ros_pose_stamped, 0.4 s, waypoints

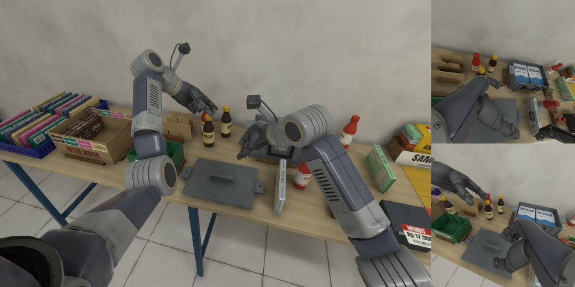R 572 115 244, -9 53 -84, 99 9 -5, 47, tips 15 16 124, 21 78 126, 4 78 125, -12 79 122, -27 78 109. L 677 249 284, -6 -80 -60, -89 -23 40, 96, tips 15 12 123, 24 -104 125, 7 -106 125, -10 -40 67, -22 -39 60. Base. Head 20 39. Camera 116 31 636, 73 27 -63, 34 -94 0
right_pose: {position: {x: 0.5725, y: 0.1154, z: 0.2438}, orientation: {x: -0.651, y: -0.705, z: -0.172, w: 0.223}}
right_gripper: {position: 0.0471}
right_thumb: {thumb_x: 0.0149, thumb_y: 0.0156, thumb_z: 0.1245}
right_index: {index_x: 0.0207, index_y: 0.0778, index_z: 0.1256}
right_middle: {middle_x: 0.0039, middle_y: 0.0776, middle_z: 0.1251}
right_ring: {ring_x: -0.0122, ring_y: 0.0792, ring_z: 0.1220}
right_little: {little_x: -0.0274, little_y: 0.0785, little_z: 0.1095}
left_pose: {position: {x: 0.6770, y: 0.2490, z: 0.2838}, orientation: {x: 0.758, y: -0.477, z: 0.209, w: 0.393}}
left_gripper: {position: 0.0960}
left_thumb: {thumb_x: 0.0153, thumb_y: 0.0122, thumb_z: 0.1228}
left_index: {index_x: 0.0235, index_y: -0.1041, index_z: 0.1249}
left_middle: {middle_x: 0.0067, middle_y: -0.1065, middle_z: 0.1251}
left_ring: {ring_x: -0.0097, ring_y: -0.0399, ring_z: 0.0665}
left_little: {little_x: -0.0215, little_y: -0.0387, little_z: 0.0599}
base: {forward: 0.0000, left: 0.0000, turn_left: 0.000}
head: {pan: 0.350, tilt: 0.680}

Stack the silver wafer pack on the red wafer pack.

right_pose: {position: {x: 0.6148, y: 0.0764, z: 0.2549}, orientation: {x: -0.789, y: -0.542, z: -0.226, w: 0.181}}
right_gripper: {position: 0.0427}
right_thumb: {thumb_x: 0.0149, thumb_y: 0.0173, thumb_z: 0.1245}
right_index: {index_x: 0.0207, index_y: 0.0756, index_z: 0.1256}
right_middle: {middle_x: 0.0039, middle_y: 0.0764, middle_z: 0.1251}
right_ring: {ring_x: -0.0122, ring_y: 0.0749, ring_z: 0.1220}
right_little: {little_x: -0.0275, little_y: 0.0755, little_z: 0.1095}
left_pose: {position: {x: 0.6696, y: 0.2366, z: 0.2921}, orientation: {x: 0.766, y: -0.493, z: 0.217, w: 0.352}}
left_thumb: {thumb_x: 0.0153, thumb_y: 0.0123, thumb_z: 0.1228}
left_index: {index_x: 0.0242, index_y: -0.1062, index_z: 0.1248}
left_middle: {middle_x: 0.0068, middle_y: -0.1067, middle_z: 0.1250}
left_ring: {ring_x: -0.0098, ring_y: -0.0400, ring_z: 0.0664}
left_little: {little_x: -0.0214, little_y: -0.0387, little_z: 0.0598}
base: {forward: 0.0001, left: -0.0001, turn_left: 0.000}
